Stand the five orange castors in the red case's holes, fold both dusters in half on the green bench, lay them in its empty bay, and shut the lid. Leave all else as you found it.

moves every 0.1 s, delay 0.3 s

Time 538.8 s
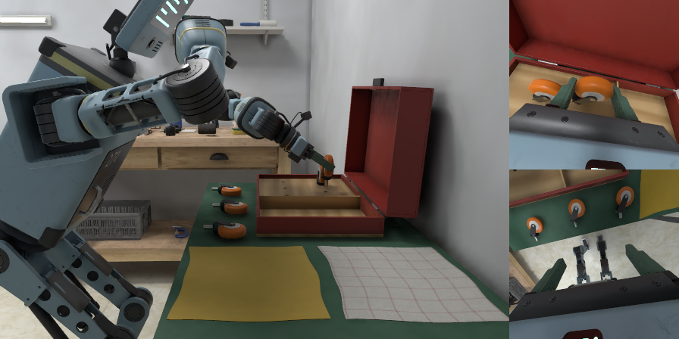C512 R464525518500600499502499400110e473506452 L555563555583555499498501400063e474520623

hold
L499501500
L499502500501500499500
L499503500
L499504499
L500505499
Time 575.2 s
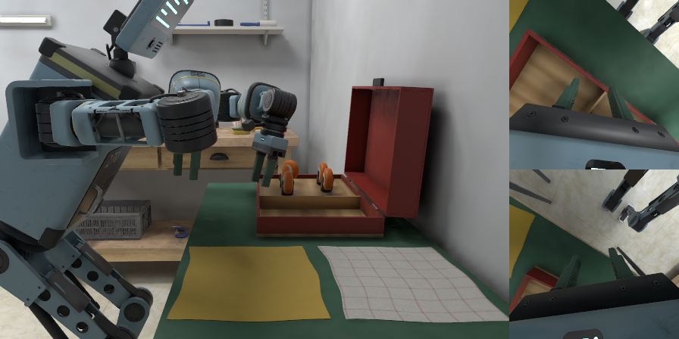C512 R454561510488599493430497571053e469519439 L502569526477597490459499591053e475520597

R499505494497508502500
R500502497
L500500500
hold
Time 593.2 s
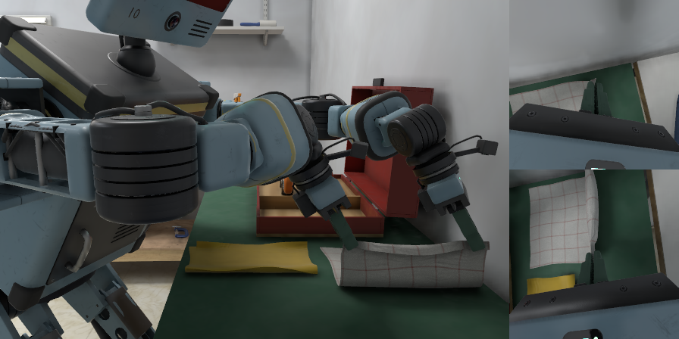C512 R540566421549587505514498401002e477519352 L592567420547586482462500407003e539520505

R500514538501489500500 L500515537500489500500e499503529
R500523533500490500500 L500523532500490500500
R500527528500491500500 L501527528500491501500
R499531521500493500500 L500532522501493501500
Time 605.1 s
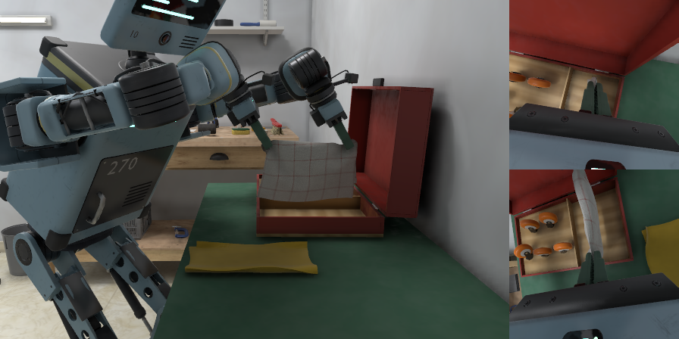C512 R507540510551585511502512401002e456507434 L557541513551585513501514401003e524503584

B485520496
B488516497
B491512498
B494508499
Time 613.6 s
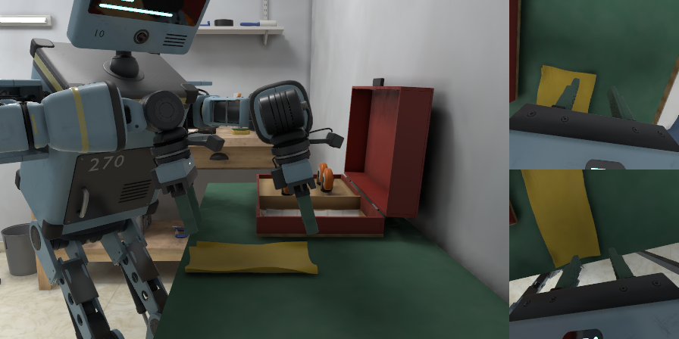C512 R470568436525597499500499400052e388520404 L525568437527596500499500400053e507520514

R498529498501499500500 L499528500
R498536497502499500500 L499536499501499500500
R499536498 L499536500502499500500
R499531499501499500500 L499531500
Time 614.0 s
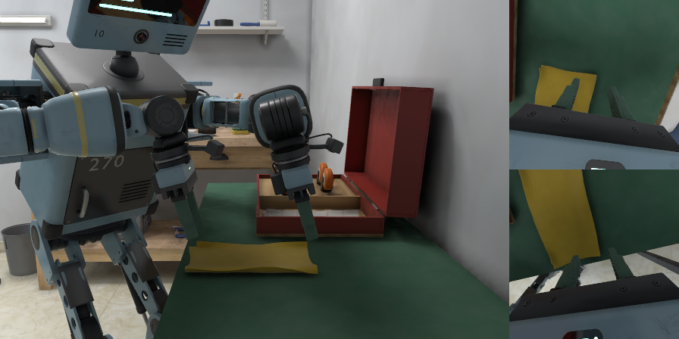C512 R470572436525597499500499400052e387524404 L525573437527596501500501400053e507524513

R499522500 L500522500
R500513500 L500513500
R500507500 L500507500
R500504500 L500504500
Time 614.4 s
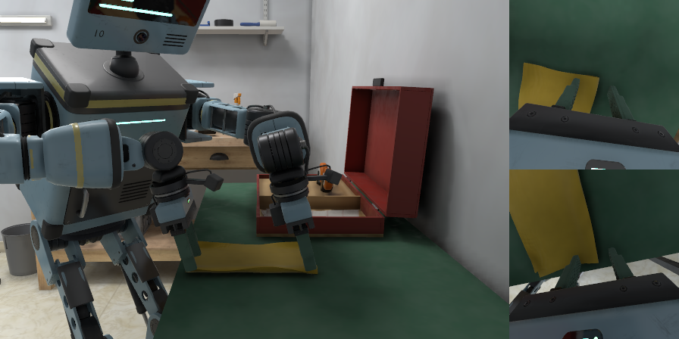C512 R470587435524597502502502400052e386531404 L525588437527596503501503400053e504531512

hold
R500503500
hold
hold
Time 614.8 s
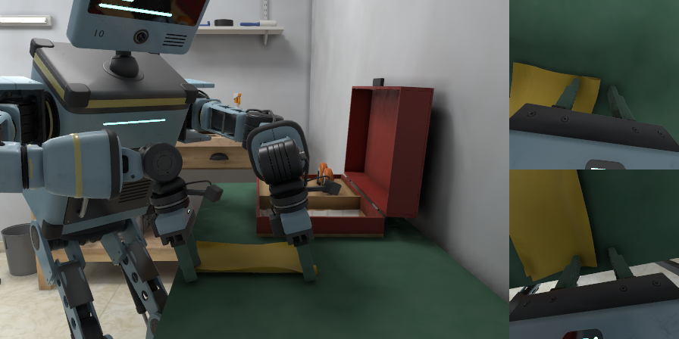C512 R470589435525597502502502400052e386532404 L525590437527596503500503400053e504532512

R500503502 L500503502
R500503506 L500503506
R500504509500500500482 L500503509500500500482
R500504511 L501503510
R499503510500500500467 L501503509500500500466
R499504506 L501503507
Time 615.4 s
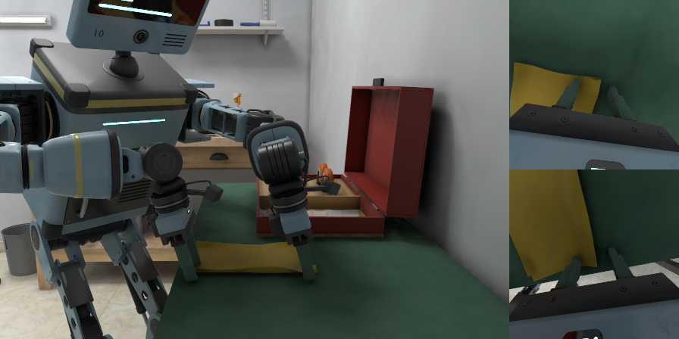C512 R470589436525597502502502400052e387532404 L524590438527596503500503400052e506532514

R500504503499500501490 L500503504500500501490
R500504504500500501491 L501503504500500501492
R499504504500500501493 L501504504500500500493
R499504504500500500494 L501504503501499500495
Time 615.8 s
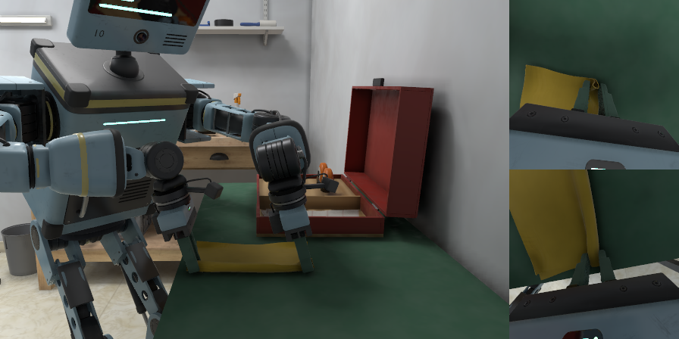C512 R470589439525597502501502400014e388532404 L524590441527596502500502400014e510532517

R499504503500500500494 L501504503501499500495
R499504503501500501494 L501504503501500500500
hold
hold
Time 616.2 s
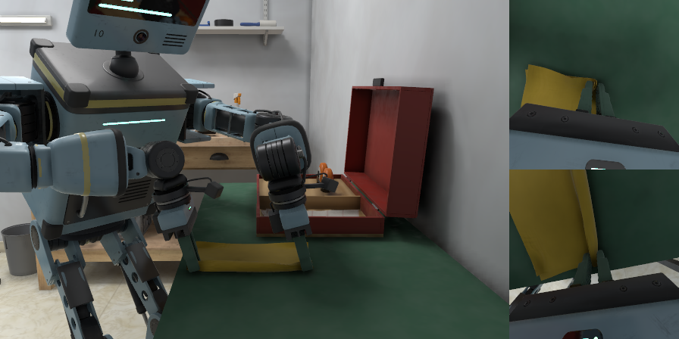C512 R470589440525597501501501400012e388532404 L524590441527596502500502400009e510532518

R499500504 L501500504
R499495505 L501495505
R500486505 L501486506
R501477505499500500500 L500477506
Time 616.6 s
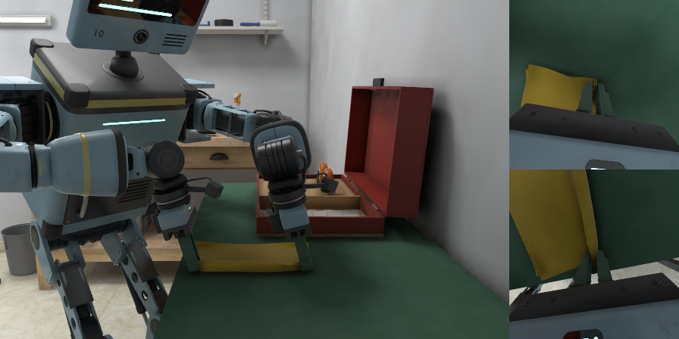C512 R470589440525597501501501400011e388532404 L524590441527596502500502400009e510532518

R501470507 L499470506499500500500
R500466508499499501500 L500466507
R500463508 L500464508e507480506
R501463507 L500463508500500501490e506478506
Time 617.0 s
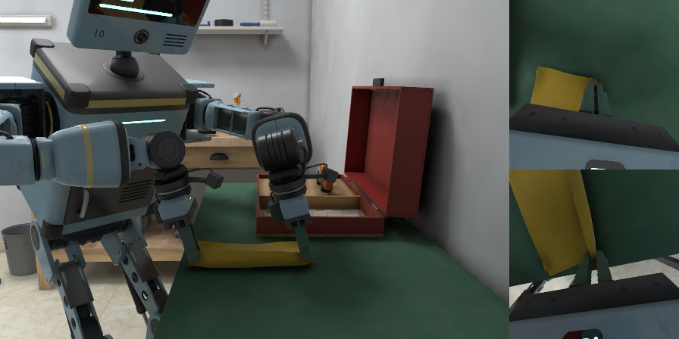C512 R470584442525597501501501400011e389529405 L524584444527596503501503400003e512530520

R501462507 L500462508
R501461507 L499460507500500500500
R501460507 L500460507
R501461508500501500500 L501461508e501474504
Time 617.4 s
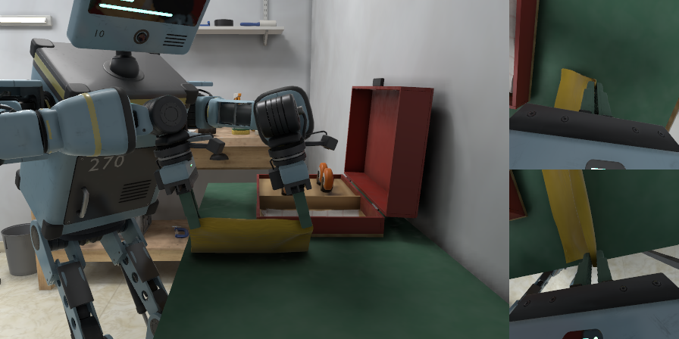C512 R470566446524597500502500400011e393519405 L524567447526597502501501400003e516520524

R505466512500502500500 L504466510501501500500e502472507
R511472517501503500500 L509471512502503500500
R518480524502504500500 L516480516502505501500e506479514
R524488530503506500500e531488518 L522489519503506501500e508483518
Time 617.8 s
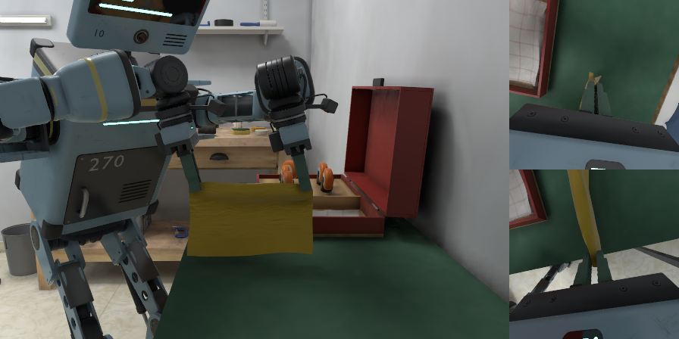C512 R470551448524597500502500400011e395513407 L524551450526596502501502400003e517512525

R529495536504507500500e535490523 L527494522504507500500
R533498539504508500500 L530498524504508500500
R534500540505509500500 L531500524504509501500
R534501539505509500500 L531501524505509501500
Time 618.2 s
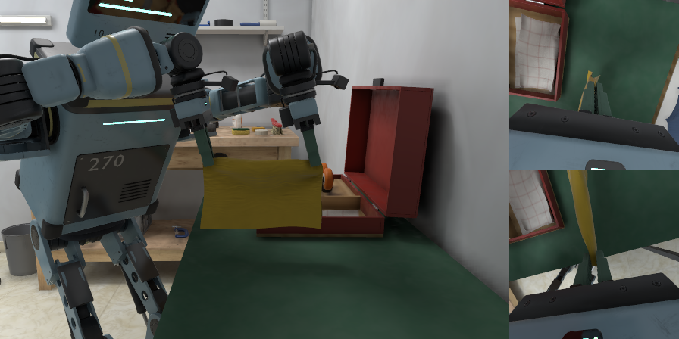C512 R478541458524597501495503400011e405506413 L531542457526597503494505400003e519503531

R530501534504507500500 L527500521504507500500
R525500529503506500500 L522500518503506500500
R518500521502505500500 L515500513503505500500
R511500513501503500500 L510500508502503500500
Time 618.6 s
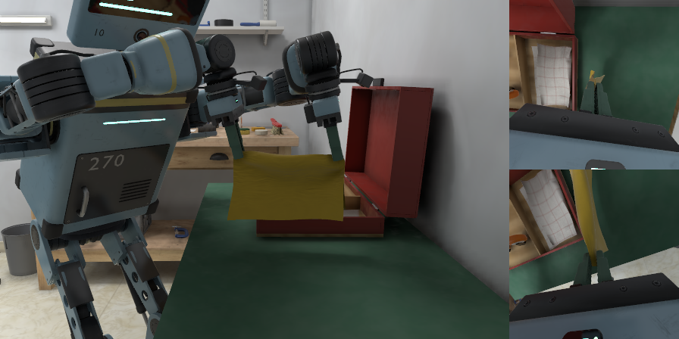C512 R494541477524597505481510402011e425504429 L546542468526596507480512403003e525504541

R505500506501501500500 L505500503
L501500501
hold
hold
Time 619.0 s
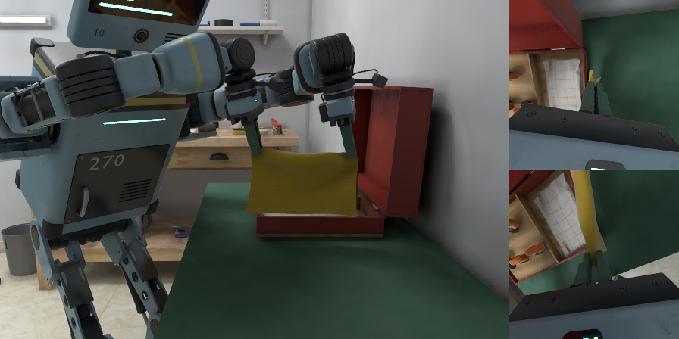C512 R501541485524597506475512404011e430504435 L552542473526596508474515405003e526504544

B500500501
B498503509
B494507525
B491512543
